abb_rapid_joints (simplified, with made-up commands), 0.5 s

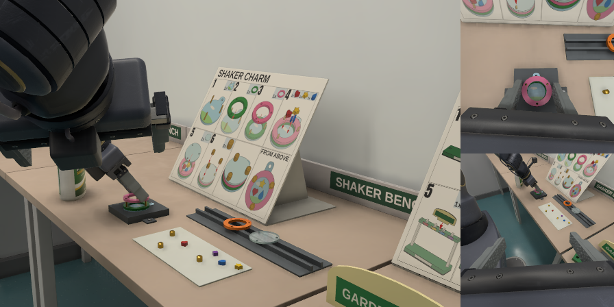R joints 3 -12 -8 143 51 52 54, 279 -92 266, 25 82 -51, 96 -25 8, 110. L joints 82 42 52 118 56 -21 67, 448 434 49, 60 7 -80, 11 -99 0, 52. Torso joints 457. Camera 200 -570 370, 40 89 -23, 91 -41 1
T_ROB_R: MoveAbsJ [3.2,-12.0,-7.5,143.3,51.3,51.5,54.1], v10, fine, tool0;
T_ROB_R: g_MoveTo 110.0;
T_ROB_L: MoveAbsJ [81.9,42.2,52.5,117.7,56.1,-21.0,67.0], v10, fine, tool0;
T_ROB_L: g_MoveTo 52.0;
Set_torso [457.1];

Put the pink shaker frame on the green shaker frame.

T_ROB_L: MoveAbsJ [81.9,43.5,52.4,117.3,55.0,-21.6,67.3], v20, fine, tool0;
T_ROB_L: g_MoveTo 48.1;
